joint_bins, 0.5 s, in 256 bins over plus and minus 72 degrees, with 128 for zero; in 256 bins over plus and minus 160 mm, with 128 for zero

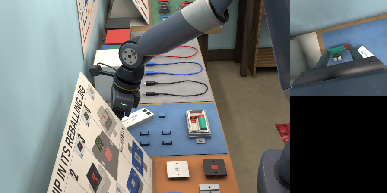R joints 12 32 91 11 38 -30, 560 -76 56, 34 5 -94, 19 -98 1, 64. Torso joints 399. Camera 349 830 695, 11 -85 -51, -99 -11 -4

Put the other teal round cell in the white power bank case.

137 102 161 112 122 133 139 128
